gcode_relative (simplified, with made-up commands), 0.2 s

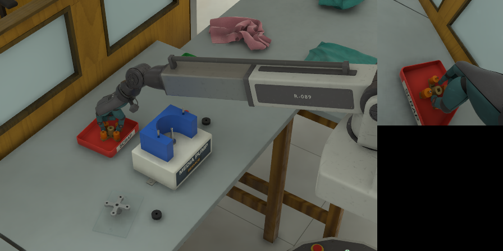R 828 182 40, 1 -3 -100, 83 55 -1, 14, tips 15 24 122, 15 72 123, 6 35 82, -9 31 76, -18 32 67. Base. Camera -203 1195 1337, 43 -60 -67, -82 -57 -2

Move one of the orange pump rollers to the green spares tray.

G91 G1 X0.8 Y-1.0 Z15.5 A0.0 B0.0 C0.0 S15.0
M100 (middle) 0.0 0.9 2.3
M100 (ring) -0.1 0.0 1.8
M100 (little) -0.2 -0.6 3.2
